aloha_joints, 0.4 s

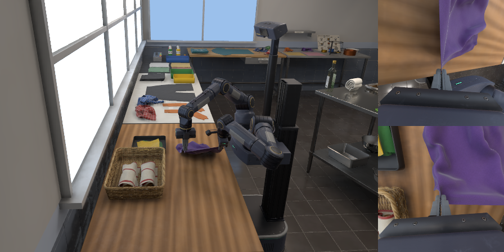R joints -49 74 -16 47 0 73 127, 498 199 80, 1 0 -100, -100 -9 -1, 2. L joints 82 74 106 133 116 -86 -126, 292 202 83, 0 -44 -90, 0 -90 44, 2. Torso joints 490. Base. Camera 616 1813 905, -8 -92 -39, -100 8 2
[1.425, 1.300, 1.848, 2.328, 2.019, -1.496, -2.204, 0.02, -0.851, 1.288, -0.271, 0.826, 0.000, 1.275, 2.225, 0.02, 0.490, 0.000, 0.000, 0.000]

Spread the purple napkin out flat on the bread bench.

[1.552, 1.398, 1.802, 2.293, 1.972, -1.509, -2.380, 0.00, -0.852, 1.388, -0.266, 0.725, 0.015, 1.274, 2.269, 0.04, 0.490, 0.000, 0.000, 0.000]
